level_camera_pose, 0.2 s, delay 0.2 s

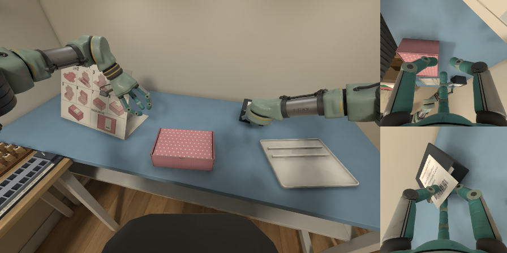R 296 443 580, 28 62 73, -22 78 -58, 20, tips 0 -18 147, 15 9 147, -16 9 147. L -186 360 511, 42 91 0, -45 21 87, 29, tips 0 23 147, 20 -11 146, -20 -12 146. Base. Head 0 41. Camera 518, 0 67 75, 100 0 0
R574611395528562573478578442020t500500500i500500500m500500500 L453590378542591500455521587029t500500500i500500500m500500500 B500500500 E500500

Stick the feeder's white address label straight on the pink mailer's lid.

R574611395528562573478578442004t500508500i492495500m508495500 L453590378542591500455521587030 E499500
